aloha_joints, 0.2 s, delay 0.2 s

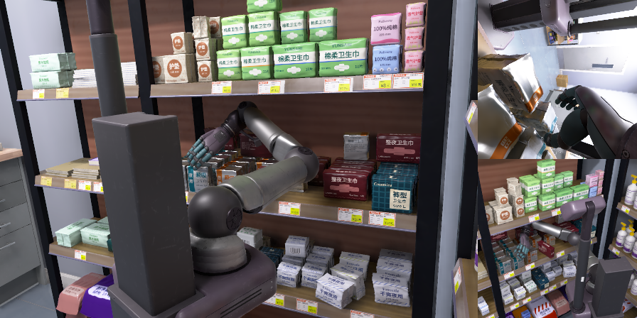R joints -8 87 110 64 -41 98 -134, 356 451 998, -26 67 -69, -92 -40 -4, 64, tips 15 8 124, 21 87 126, 4 87 125, -12 87 121, -28 89 109. Torso joints 607. Base. Camera -391 -607 1330, 64 73 -25, 74 -67 -7
[-0.146, 1.519, 1.927, 1.123, -0.716, 1.719, -2.339, 0.67, 0.015, 0.008, 0.124, 0.021, 0.087, 0.126, 0.004, 0.087, 0.125, -0.012, 0.087, 0.121, -0.028, 0.089, 0.109, 0.607, 0.000, 0.000, 0.000]

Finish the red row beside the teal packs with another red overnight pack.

[0.019, 1.519, 1.959, 1.272, -0.702, 1.603, -2.135, 0.72, 0.015, 0.005, 0.124, 0.021, 0.089, 0.126, 0.004, 0.089, 0.125, -0.012, 0.090, 0.121, -0.028, 0.091, 0.108, 0.606, 0.000, 0.000, 0.000]
